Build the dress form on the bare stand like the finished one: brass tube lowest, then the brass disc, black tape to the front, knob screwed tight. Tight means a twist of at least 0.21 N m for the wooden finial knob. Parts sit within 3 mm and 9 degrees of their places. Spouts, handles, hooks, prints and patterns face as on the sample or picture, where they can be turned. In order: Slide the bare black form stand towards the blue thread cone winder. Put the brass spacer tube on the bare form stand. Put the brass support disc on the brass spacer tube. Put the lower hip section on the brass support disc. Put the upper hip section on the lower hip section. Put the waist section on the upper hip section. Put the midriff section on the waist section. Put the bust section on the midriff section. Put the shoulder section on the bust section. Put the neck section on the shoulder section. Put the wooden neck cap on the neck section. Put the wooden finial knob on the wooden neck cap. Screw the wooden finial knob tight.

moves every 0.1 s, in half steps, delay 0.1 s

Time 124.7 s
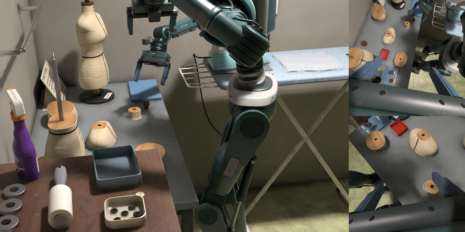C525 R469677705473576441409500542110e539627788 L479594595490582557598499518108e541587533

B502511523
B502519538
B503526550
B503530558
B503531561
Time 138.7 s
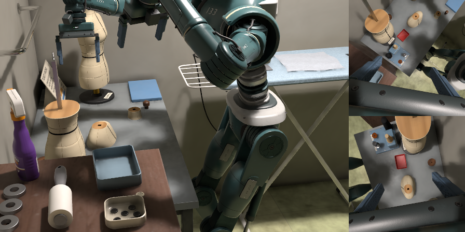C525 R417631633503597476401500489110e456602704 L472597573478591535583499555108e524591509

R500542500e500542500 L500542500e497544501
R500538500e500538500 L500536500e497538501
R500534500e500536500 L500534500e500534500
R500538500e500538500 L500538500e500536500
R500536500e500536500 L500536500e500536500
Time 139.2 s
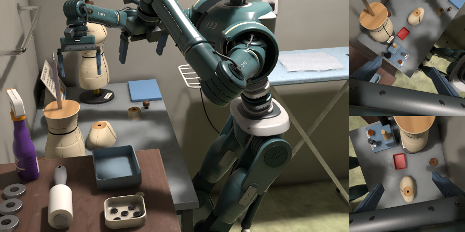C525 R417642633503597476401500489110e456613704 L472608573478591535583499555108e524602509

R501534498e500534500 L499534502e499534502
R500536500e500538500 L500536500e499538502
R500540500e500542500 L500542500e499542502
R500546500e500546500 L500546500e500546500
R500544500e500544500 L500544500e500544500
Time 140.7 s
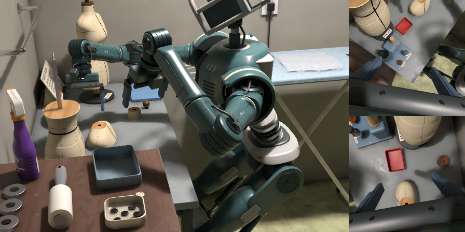C525 R417674633503597476401500489110e456647704 L472640573478591535583499555108e523636509

hold
hold
hold
hold
B500499499
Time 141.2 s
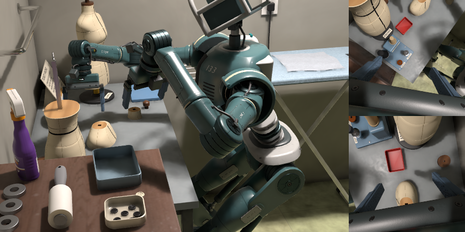C525 R417675633503597476401500489110e456648704 L472641573478591535583499555108e524637509

B501496493
B503489481
B505482467
B506475456
B507471449
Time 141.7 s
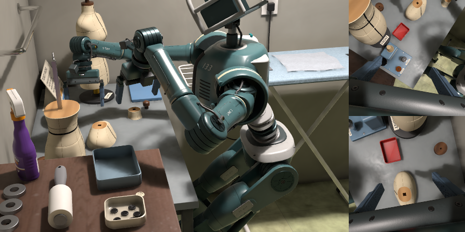C525 R414675649501597476400500496110e458648713 L465641584480591537587499549108e515637515

B507469445
B507469444
B506470448
B506474455
B505480465
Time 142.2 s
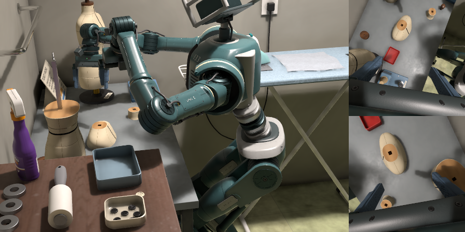C525 R414675694496597476401500517110e470648748 L450641621488591540595499530108e485637542

B503488476
B501495490
hold
hold
hold
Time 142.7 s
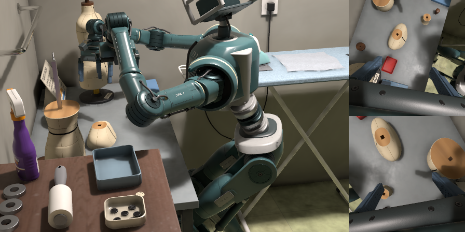C525 R415675706494597476403500523110e476648760 L448641631491591540597499525108e475637554

hold
L490508508
L480516518500498500500
L463530534500496500500
L448542546502494501500
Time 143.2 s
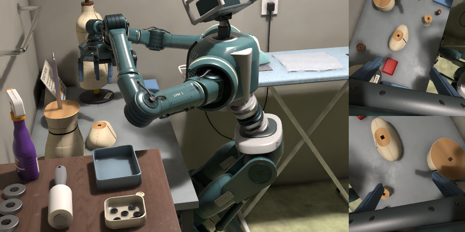C525 R415675706494597476403500523110e476648760 L444643634490591540597499526108e474637555

L440548555502492501500
L437550557502494501500
L436552559502496501500
L436552559502496501500
L436552559502496501500
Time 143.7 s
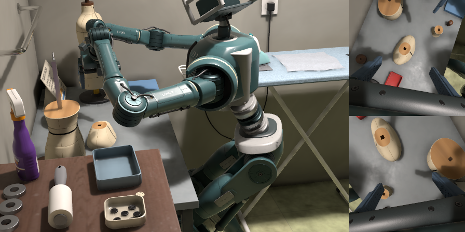C525 R415675706494597476403500523110e476648760 L428658649488591540595499531108e463642565

L436552559502496501500
L436550559
L436550562
L436550562
L436550559
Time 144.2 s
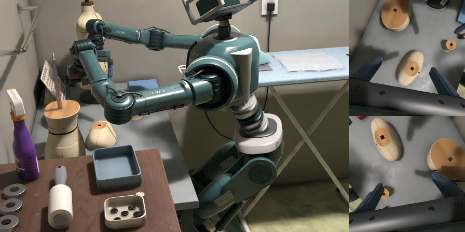C525 R415675706494597476403500523110e476648760 L410672666487590541595499532108e454647580

L436550559
L436550562
L436552562502502501500
L437550560
L438546558501504503500
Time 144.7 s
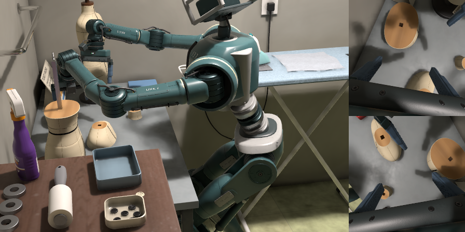C525 R415675706494597476403500523110e476648760 L393687682488590541595499531108e447651601

L443542554
L457532539500502500500
L474518524500502500500
L488506512
hold
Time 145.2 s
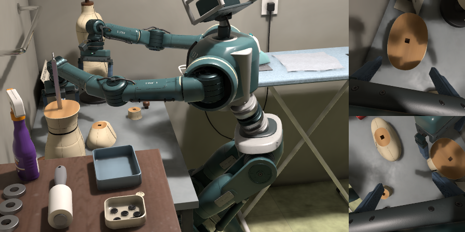C525 R415675706494597476403500523110e476648760 L382696693489591541596499529108e447651624

hold
hold
L498500499
L498506499
L496518502
L495532504
